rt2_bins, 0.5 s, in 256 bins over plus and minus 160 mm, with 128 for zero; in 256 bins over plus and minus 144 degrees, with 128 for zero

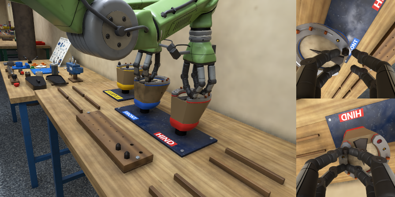R 542 -147 167, 11 -2 -99, 21 98 0, 8, tips 18 -12 147, 18 13 146, -18 6 144, -18 -6 144. L 513 78 169, -5 11 -99, -91 -41 1, 21, tips 19 19 147, 18 -19 146, -18 -18 146, -18 19 146. Base. Camera 58 -527 346, 58 74 -33, 80 -60 6

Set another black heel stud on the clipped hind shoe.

0 117 119 128 128 128 75 255 128 124 130 128 135 131 128 134 130 128 122 130 121 119 126 128 128 171 211 128 128 128 128 128 128 128 128 128 128 128 128 128 128 128
